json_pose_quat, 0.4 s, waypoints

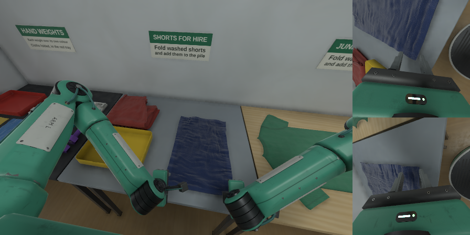R 378 -177 850, 52 -17 -84, -86 -10 -51, 43. L 381 87 849, 55 -12 -82, -83 -9 -55, 45. Base. Head 9 43. Camera 137 12 1453, 72 11 -69, 15 -99 0
{"right": {"position": [0.378, -0.177, 0.850], "rotation": [0.122, -0.695, 0.661, -0.255], "gripper": 0.043}, "left": {"position": [0.381, 0.087, 0.849], "rotation": [0.154, -0.692, 0.658, -0.253], "gripper": 0.045}, "base": [0.000, 0.000, 0.000], "head": [0.149, 0.753]}

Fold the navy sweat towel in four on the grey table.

{"right": {"position": [0.378, -0.177, 0.890], "rotation": [0.100, -0.700, 0.677, -0.204], "gripper": 0.050}, "left": {"position": [0.381, 0.087, 0.889], "rotation": [0.121, -0.699, 0.673, -0.210], "gripper": 0.049}, "base": [0.000, -0.001, 0.000]}
